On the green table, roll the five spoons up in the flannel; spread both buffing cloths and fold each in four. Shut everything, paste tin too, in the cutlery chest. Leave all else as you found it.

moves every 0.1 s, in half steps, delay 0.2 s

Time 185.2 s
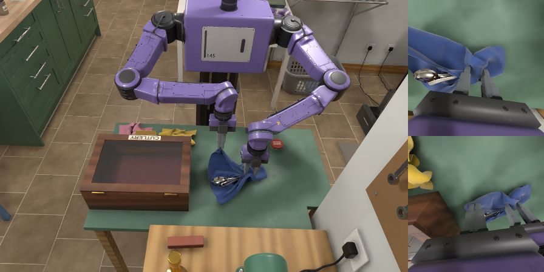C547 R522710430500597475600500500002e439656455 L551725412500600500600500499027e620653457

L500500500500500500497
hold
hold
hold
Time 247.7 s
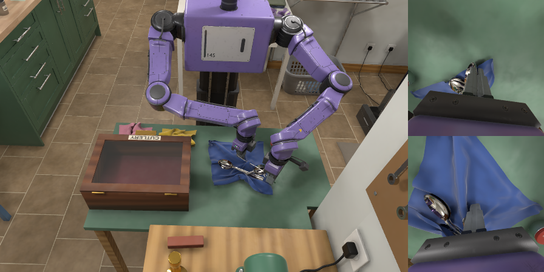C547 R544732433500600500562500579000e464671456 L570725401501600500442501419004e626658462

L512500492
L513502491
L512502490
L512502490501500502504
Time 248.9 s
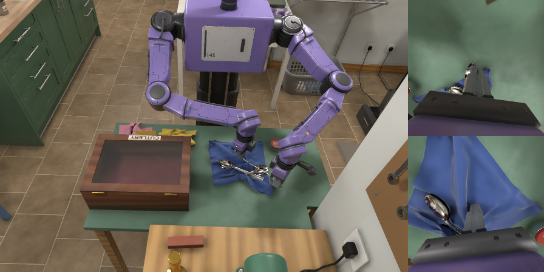C547 R544732433500600500562500579000e464671456 L575725398500600500442500419004e626659463

hold
hold
hold
hold
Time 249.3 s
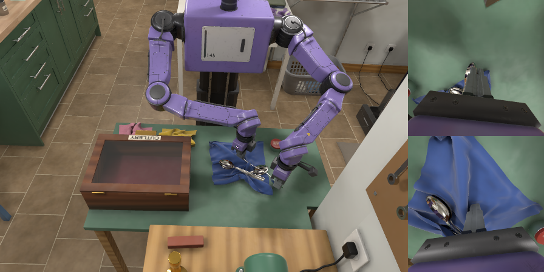C547 R544732433500600500562500579000e464671456 L576725397500600500442500419004e626659463

hold
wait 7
L504500500501498502500
L508500502501496502500
L513500501500494500500
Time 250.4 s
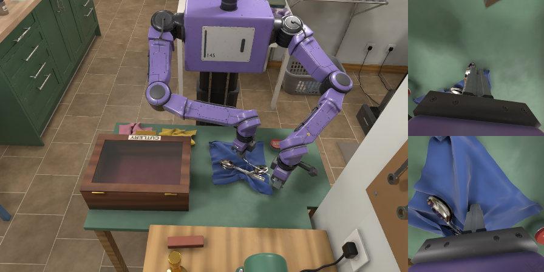C547 R544732433500600500562500579000e464671456 L576725397500600500442500418004e626659463

L514498503500494500500
L515498502500492500500
L515498502500492500500
L518500503500490500500
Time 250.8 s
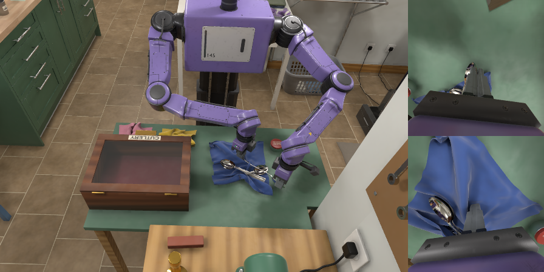C547 R544732433500600500562500579000e464671456 L578725398500600500445500416004e628658464

L517500504500492500500
L517500504500492500500
L517498504500492500500
L517498504500492500500
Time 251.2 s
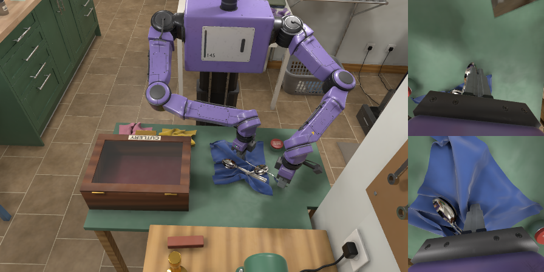C547 R544732433500600500562500579000e464671456 L580725398500600500450500414004e630658465

L517498504500492500500
L517500504500492500500
L517500504500492500500
L517498504500492500500
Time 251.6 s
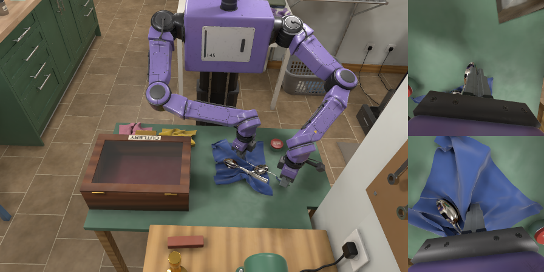C547 R544732433500600500562500579000e464671456 L582725399500600500454499411004e632657466

L517498504500494500504
L517498504501494502500
L513500506501494502500
L513500506500492500500
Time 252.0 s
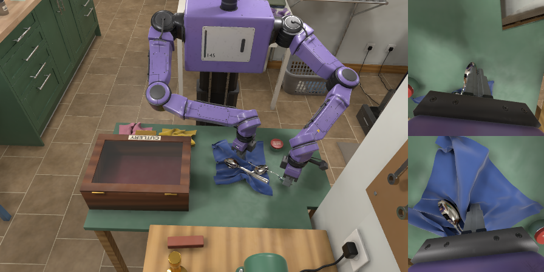C547 R544732433500600500562500579000e464671456 L585724399500600499457499410003e633656467

L513498506500492500500
L513498506502492499500e508502509
L514498508502492499500e509504511
L514498508502494499500
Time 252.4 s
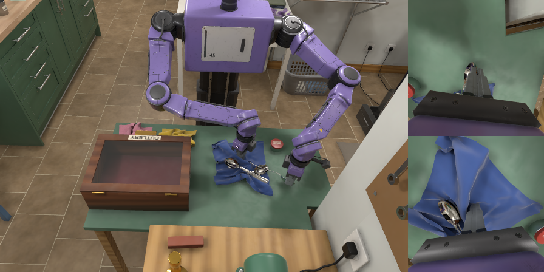C547 R544732433500600500562500579000e464671456 L587724400500600499462499408003e635656469

L514498508500494500500
L513498506500494500500
L513498506500492500500
L513498506500492500500
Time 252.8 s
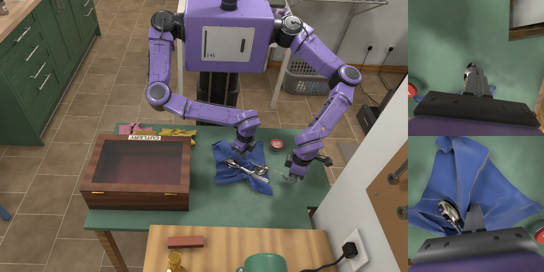C547 R544732433500600500562500579000e464671456 L589724402500600500465500406003e637656470

L514498508500492500500
L513498509501492502500
L514500508501492502500
L514500508
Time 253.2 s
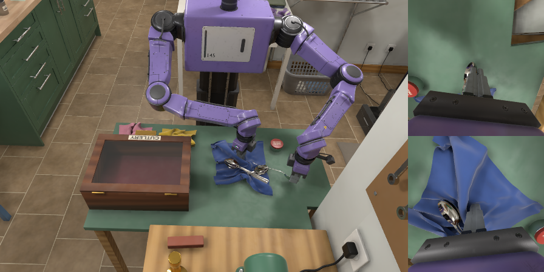C547 R544732433500600500562500579000e464671456 L592724403500600499469499405003e638656472

L513500509500494500500
L510498508500494500500
L508498505
hold
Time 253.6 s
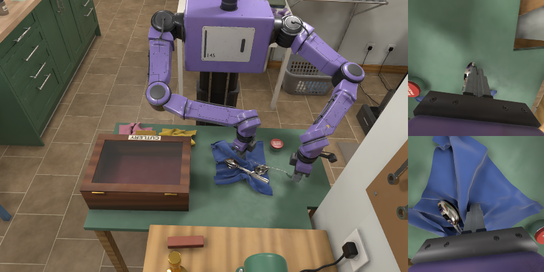C547 R544732433500600500562500579000e464671456 L594724404499600500472499404003e640655473

L503500501
hold
hold
R497496499 L508498505502494499500
R497486499500498500500 L514494510504486500500
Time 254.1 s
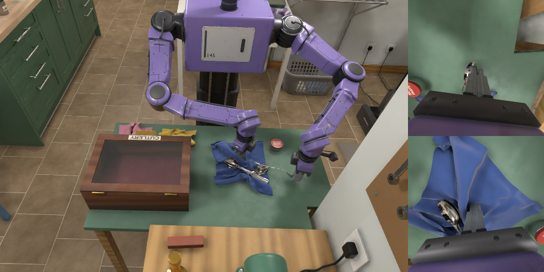C547 R544732433500600500562500579000e464671456 L594723405499600500474499404003e640655474

R496468500500496500500e494490494 L526488519507478500500
R497452502500494500500e493484493 L534484528509470499500
R493444504500494500500 L540484534512466500500
R490444504500494500500 L540486536513462499500
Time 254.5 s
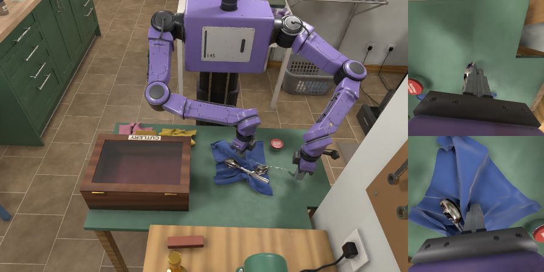C547 R544728433500600500561500580000e463670455 L598722407500600502483502401003e642653475

R487446501501494502500 L540488536515460498500e518490521
R485448498501494502510 L537490536515460498500
R483454499501494502506e485478491 L531494535514460500500
R481458500500492500500e482486495 L527496535515460502500
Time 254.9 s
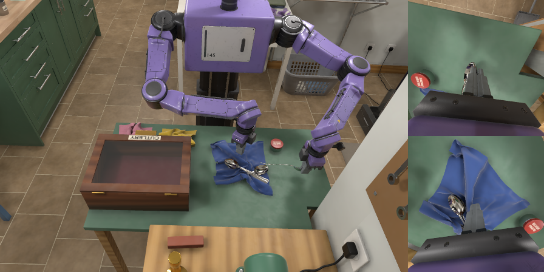C547 R542720434500600500558500582010e460665453 L604720413499600509504509401003e646651479

R479464501500492500500e481486496 L523498535515460505500
R476466499500490500511e478484495 L520500535515460505500
R473470496500490500500e476484496 L519504533514460508500
R468472494500490500511e473486498 L517506534514460508500
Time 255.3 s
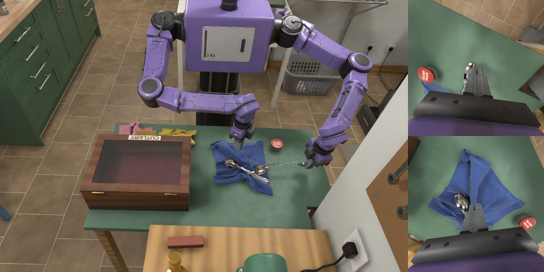C547 R539713433500600500554500584007e457662452 L608720418495599516526517405003e648650482

R464472492500490500500e469488500 L516508533514460508500
R460474492501490502506 L516510533514462508500
R457478492501490502500 L513514532514462508500
R454480491501490502504 L510516531514462508500
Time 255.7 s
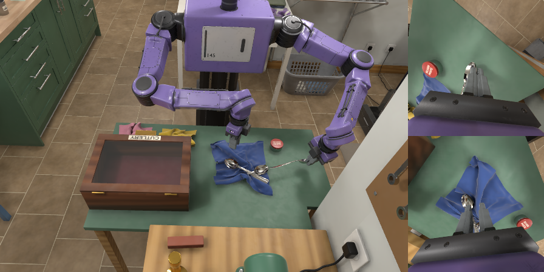C547 R534709432500600500549500587024e452660452 L611721423487597522545526414003e651649486

R456484490500490500500 L507516529514464508500
R458488489500492500500 L504516526513466506500
R463492490500492500500e470502509 L503514519510472505500
R471496492 L501512516508480505500
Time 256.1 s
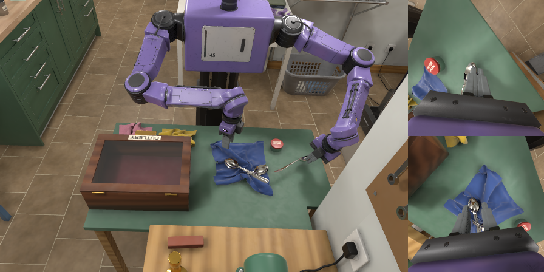C547 R527706431500600500545500589028e446658453 L612723428478594526560534427003e652648489

L501508509505488504500
R491500496500498500503 L500504504
hold
R498500501 L500500500500498500500
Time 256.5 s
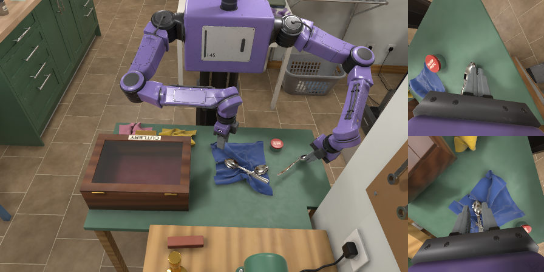C547 R523705430500600500543500591031e443659454 L612725430474593527565538434003e653648491

hold
hold
hold
hold
R505504497 L500500500
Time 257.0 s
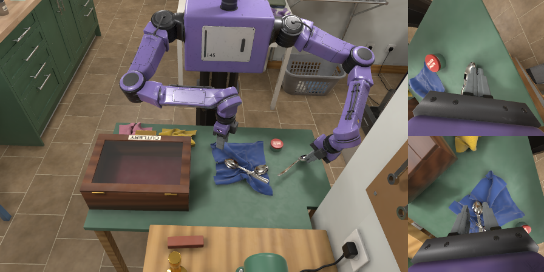C547 R523705430500600500542500591031e443659454 L612725430473593527566538435003e653648491

R512508492500502500497 L500502500501498497500
R523514488 L500504500502496496500
R531518482 L500506500504494495500
R538522481500502500500 L500508500504492495500
R541526479500504500500e546516494 L501508502504492495500
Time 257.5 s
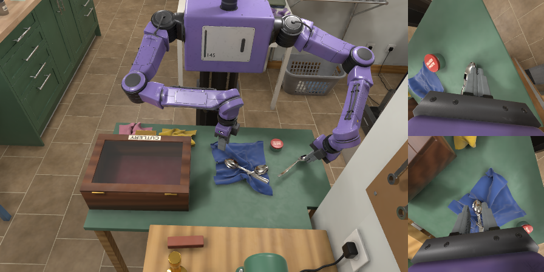C547 R526707428500600500543500590028e446659453 L612726430474593527567537436003e653648490

R544526479e547518496 L501508502504492495500
R544526479500504500500e548518498 L501508502504492495500
R543526478e549514499 L500508500504490495500
R541526479e548512500 L498508501504490495500
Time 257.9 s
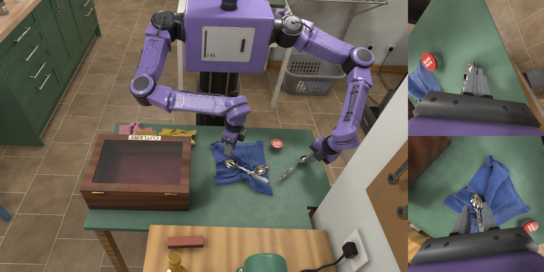C547 R533711425500600501544500590028e454662452 L613727430476593528571536440003e652649490

R539526480499502498500e545510500 L498508501504492495500
R536522482499504498500e540508500 L501506502504492495500
R530518483e532506501 L501504502
R523512488e527506502 L500504500503496498500
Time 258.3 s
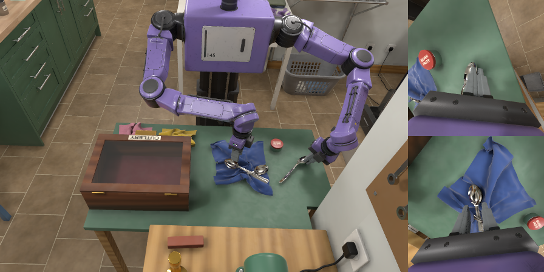C547 R539716422500600501546499589028e461663452 L612728430477593529575536445003e652649489

R515508493 L500502500
hold
hold
hold
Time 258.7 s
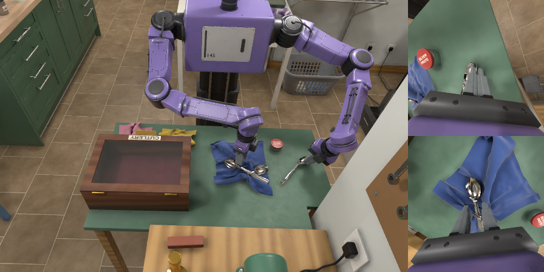C547 R542717420500600501547500588028e465664453 L613729430477593530576536446003e651649488

R498500501500500500491 L498500501500500500510
hold
hold
R500500500 L500500500
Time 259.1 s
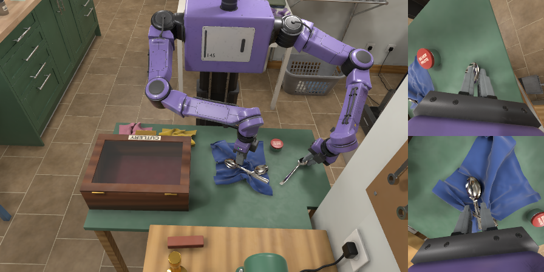C547 R542717420500600500547500588019e465664453 L613729430477593530576536446013e651649488

hold
hold
hold
hold
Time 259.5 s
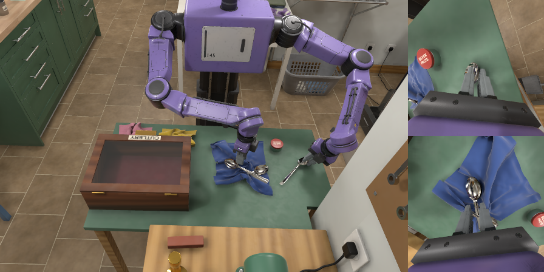C547 R542717420500600500547500588019e465664453 L613729430477593530576536446013e651649488

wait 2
R500502500 L500498500
R502506499 L502494499
R503510498 L501492497
R504512500 L502488496
R504512500 L502488496
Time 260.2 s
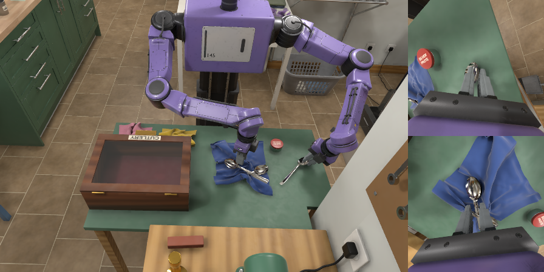C547 R542718420500600500547500588019e465664453 L613729430477593530576536446013e651649488

R504514500500498500500 L504486495
R503514498 L504486495
R503516498 L504486495
R503514498 L502486496
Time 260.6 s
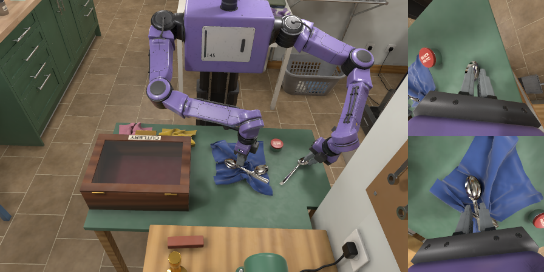C547 R543720420500600501546500589019e466665453 L613727429477593530576536446013e652649488

R504514500 L502486496
R503514498 L503486498
R502516499 L503484498
R502516499 L503484498
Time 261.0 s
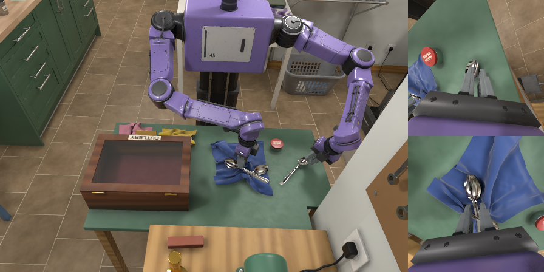C547 R544722419500600501546499589019e467666453 L614724428477593530576536446013e652648488

R501514502e502512506 L502484496
R501514502 L502484496
R500514500 L502484496
R500514500 L502484496
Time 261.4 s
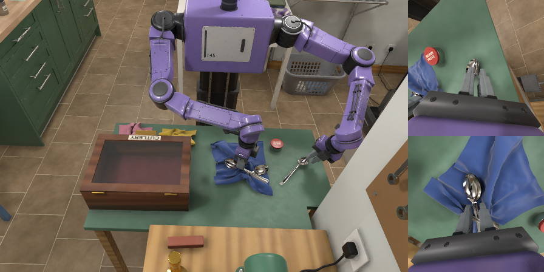C547 R544725419500600501546500589019e468667454 L614722428477593530576536446013e652647488

R500514500 L501484497
R500514500 L501486497
R500512500 L502486499
R500510500 L502488499
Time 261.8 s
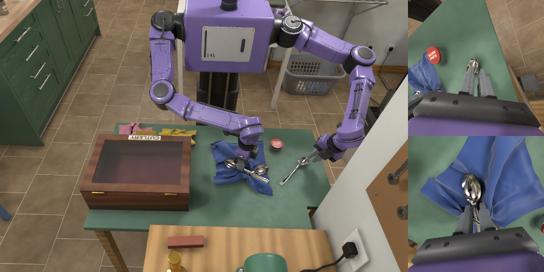C547 R544727419500600501546499589019e468668455 L615720427477593530576536446013e652646488

hold
R500504500
L500498500
hold
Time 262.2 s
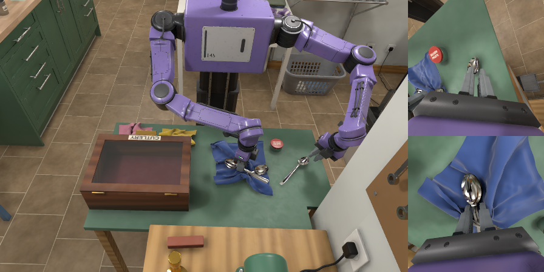C547 R544728419500600501546500589019e468668455 L615718427477593530576536446013e652646488

hold
R500502500
R500504500498500501492
hold
hold
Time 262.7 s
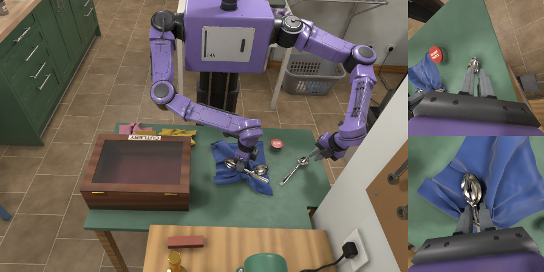C547 R544729419500600500546500589011e468668455 L615718427477593530576536446013e652646488

hold
R498500501500500500496
hold
R500500500500500500497
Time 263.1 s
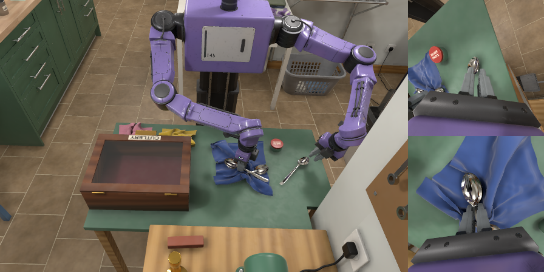C547 R544729419499600500546500589007e469669455 L615718427477593530576536446013e652646488

R500500500
hold
hold
hold
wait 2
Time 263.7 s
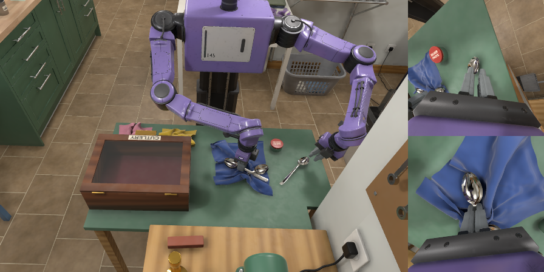C547 R544729419499600500546500589006e468668455 L615718427477593530576536446013e652646488

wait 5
R498500501
R495498503
R490498504
R487496506
R485494507
R487494509e483506504
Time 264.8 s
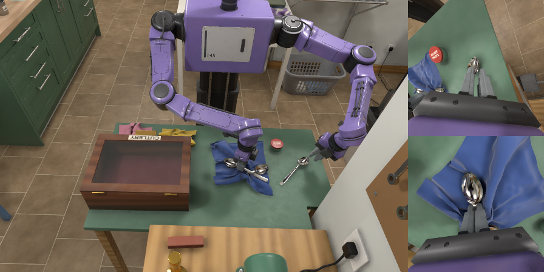C547 R543729420499600500546500589006e467668455 L615718427477593530576536446013e652646488

R485494507
R485496507
R487496509
R487496509
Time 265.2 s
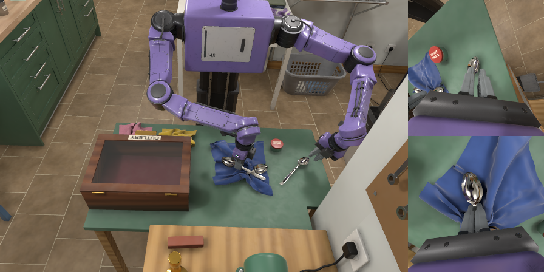C547 R541728421499600500546501589006e464669455 L615718427477593530576536446013e652646488

R487496509
R485496507
R485496507
R485496507
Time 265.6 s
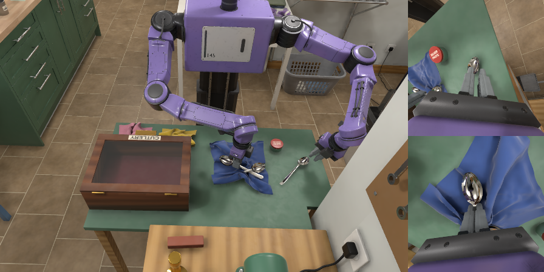C547 R539728422499600500546500589006e462669455 L615718427477593530576536446013e652646488

R485498507
R487498509
R487498509
R487498509
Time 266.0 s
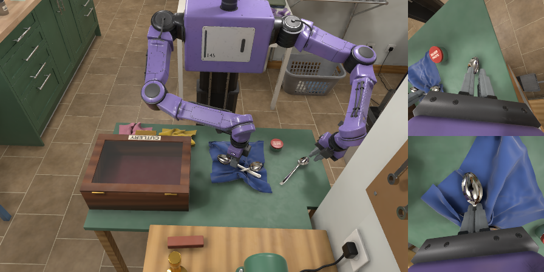C547 R537728423499600500546501589006e459669455 L615718427477593530576536446013e652646488

R487496509
R485496507e484506505
R485496507
R485498507
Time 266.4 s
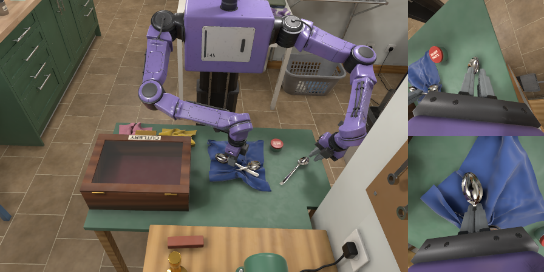C547 R535727424499600500546501589006e457669455 L615718427477593530576536446013e652646488

R485498507
R485498507
R487498509
R487498509
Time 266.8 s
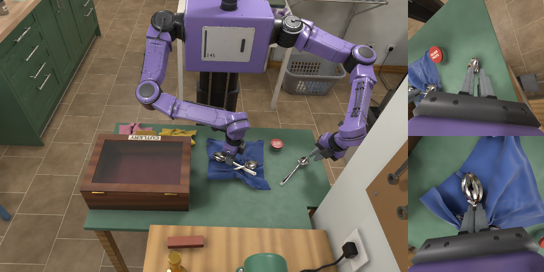C547 R532727425499600500546500589006e454670456 L615718427477593530576536446013e652646488

R487498509
R485498507
R485498507
R485498507
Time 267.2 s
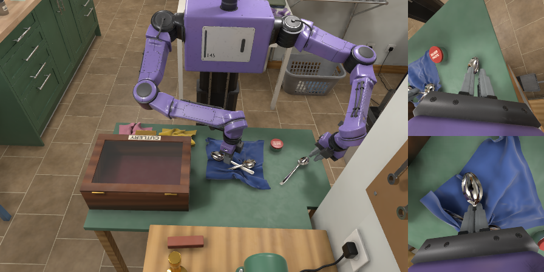C547 R530727426499600500546501589006e452669456 L615718427477593530576536446013e652646488

R487498509
R485498507
R487498509
R485498507
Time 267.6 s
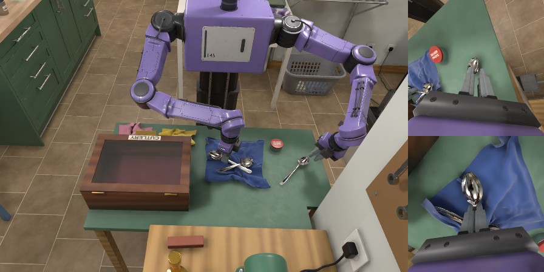C547 R528727427499600500546501589006e449669457 L615718427477593530576536446013e652646488

R485498507e484506508
R487498506
R490498506
hold
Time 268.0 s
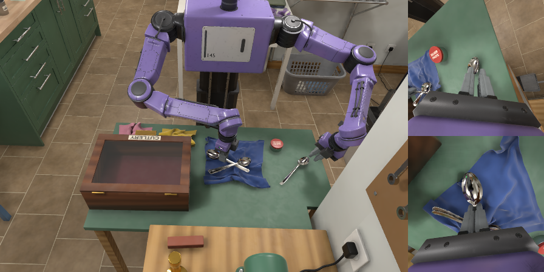C547 R526727429499600500546500589006e447670458 L615718427477593530576536446013e652646488

R495500503
hold
hold
hold
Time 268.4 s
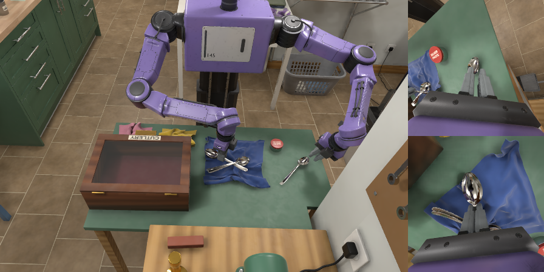C547 R525727429499600500546501589006e446670458 L615718427477593530576536446013e652646488

hold
R499502503501498502500
R500508504502498503500
R500512504504500507500
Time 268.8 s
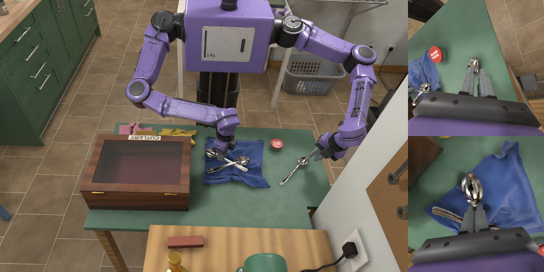C547 R524727429499600500546500589006e446670458 L615718427477593530576536446013e652646488

R500512507505500508500
R500512507506500510500
R498510511505502508500
R496510512504508507500
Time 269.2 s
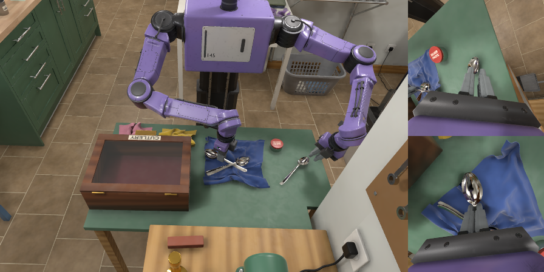C547 R524729430496600502546500589006e448669457 L615718427477593530576536446013e652646488

R492506514503512505500
R500498500500500500500
hold
hold
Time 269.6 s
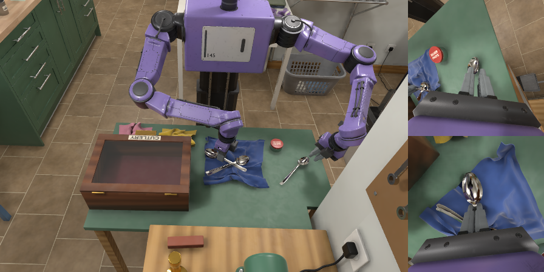C547 R524729432493600504549500587006e448669457 L615718427477593530576536446013e652646488

hold
hold
R500500500
hold
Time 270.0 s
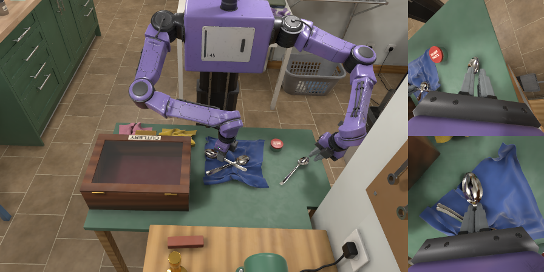C547 R524729431494600503547500588006e449669457 L615718427477593530576536446013e652646488

hold
R497500502500502500500
R494500506500504500500
R492500510500506500500
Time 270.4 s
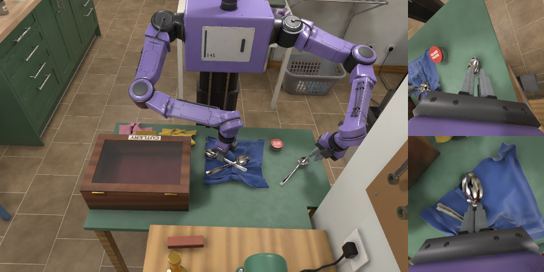C547 R524729431494600503547500588006e449669457 L615718427477593530576536446013e652646488

R490500511500508500500
R490500514500510500500
R490498514500510500500
R490500514500510500500e487504506
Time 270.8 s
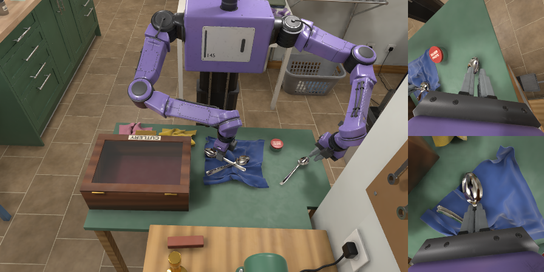C547 R523729432494600504550500587006e447668457 L615718427477593530576536446013e652646488

R491500513500510500500e488506508
R491500513500510500500
R491500513500510500500
R492500514500510500500
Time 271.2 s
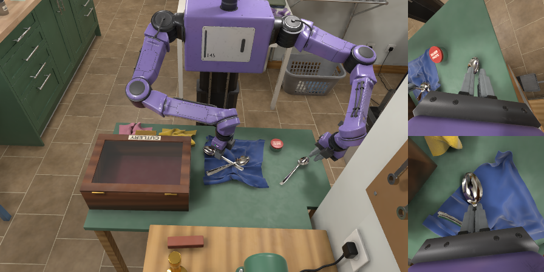C547 R522729434494600504555500584006e445669458 L615718427477593530576536446013e652646488

R491500515500510500500
R491500515500510500500
R490500514500510500500
R492500514500510500500
